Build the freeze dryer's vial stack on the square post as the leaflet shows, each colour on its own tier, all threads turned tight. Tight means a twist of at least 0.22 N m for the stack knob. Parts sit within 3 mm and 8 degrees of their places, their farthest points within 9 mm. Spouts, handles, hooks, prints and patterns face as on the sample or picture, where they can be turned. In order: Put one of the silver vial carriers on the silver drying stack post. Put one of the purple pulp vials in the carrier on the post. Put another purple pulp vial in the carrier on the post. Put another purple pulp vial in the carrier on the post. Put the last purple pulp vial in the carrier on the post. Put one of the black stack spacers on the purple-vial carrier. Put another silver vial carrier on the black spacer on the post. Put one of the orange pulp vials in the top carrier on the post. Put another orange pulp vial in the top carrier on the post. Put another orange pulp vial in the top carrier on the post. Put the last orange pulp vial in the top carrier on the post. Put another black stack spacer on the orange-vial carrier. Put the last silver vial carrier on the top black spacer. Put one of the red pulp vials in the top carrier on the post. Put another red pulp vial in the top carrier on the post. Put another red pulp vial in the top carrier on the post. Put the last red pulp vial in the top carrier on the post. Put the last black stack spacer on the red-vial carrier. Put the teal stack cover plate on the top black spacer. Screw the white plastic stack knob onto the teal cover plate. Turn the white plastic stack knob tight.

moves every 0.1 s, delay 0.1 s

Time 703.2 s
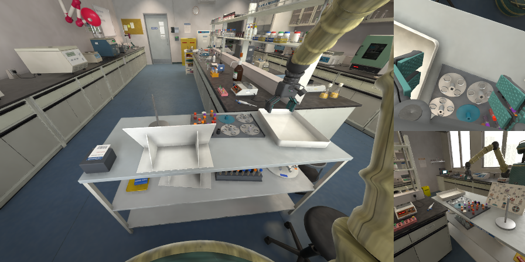C537 R609584406500600500400500493112e568470308 E495537

hold
B502500504
B509500516
R499500501 B517500531
R496502504 B525501545
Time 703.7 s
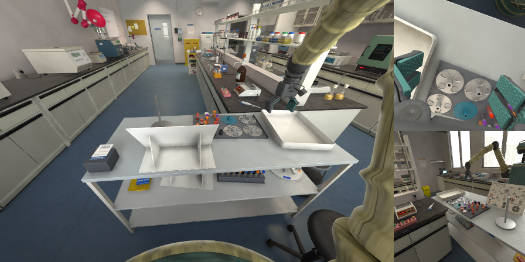C537 R609583407500600501400500493112e569470307 E495537

B532502557
R497500502 B536502564
B539502568
B539503570
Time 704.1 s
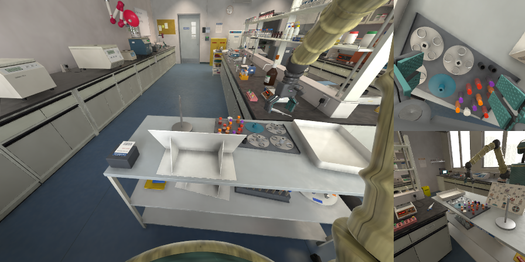C537 R608584407500600500400500493112e570470304 E495537

B539503570
B535502560
B530502551
B523501540
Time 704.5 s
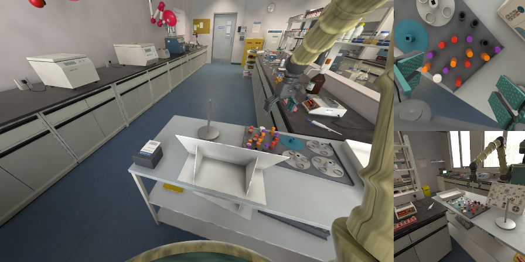C537 R608584407501600500400501493112e569470305 E495537

R500498498 B515501525
R501498497 B506500511
R503498496
hold
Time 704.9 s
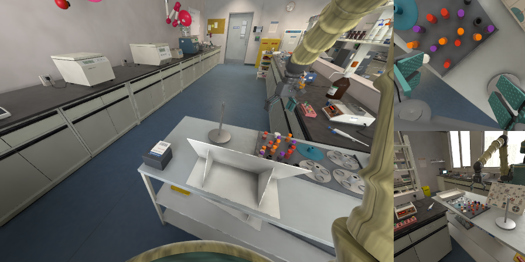C537 R609584406501600500400501493112e567470308 E495537

hold
hold
hold
hold
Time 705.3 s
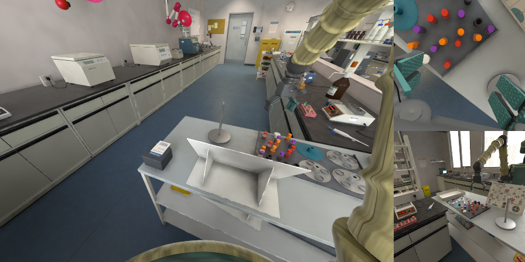C537 R609584406500600500400500493112e568470308 E495537

hold
hold
E498500
E481499
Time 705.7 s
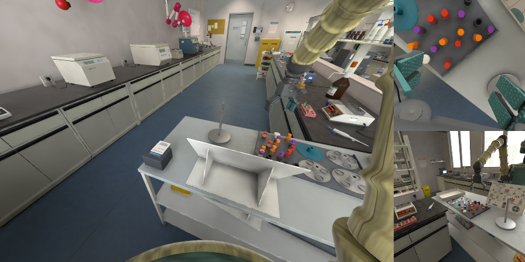C537 R609584406500600500400500492112e568470308 E495537

E451498
E419497
E399497
E399497
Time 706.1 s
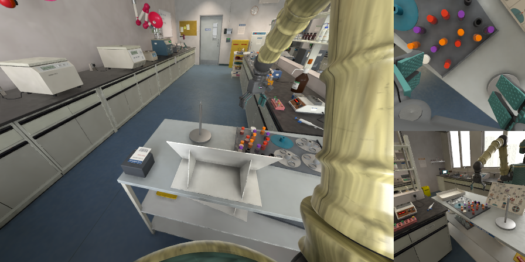C537 R567584426500600500404500471112e549470321 E483537

E419497
hold
hold
hold
